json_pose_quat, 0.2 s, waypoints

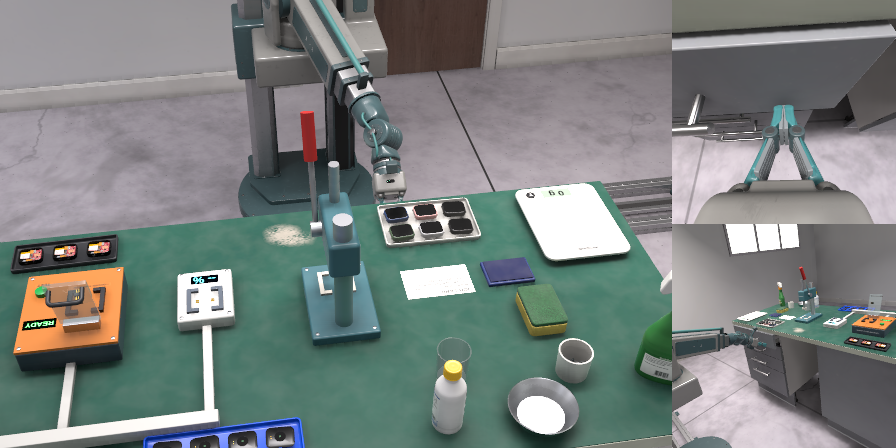R 699 140 637, 83 -2 -55, -2 -100 0, 0. Base. Camera 2069 -153 1832, -76 9 -64, 13 99 -2
{"arm": {"position": [0.699, 0.140, 0.637], "rotation": [0.006, 0.881, -0.007, 0.473], "gripper": 0.000}, "base": [0.000, 0.000, 0.000]}

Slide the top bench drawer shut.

{"arm": {"position": [0.728, 0.141, 0.637], "rotation": [0.004, 0.881, -0.006, 0.472]}}
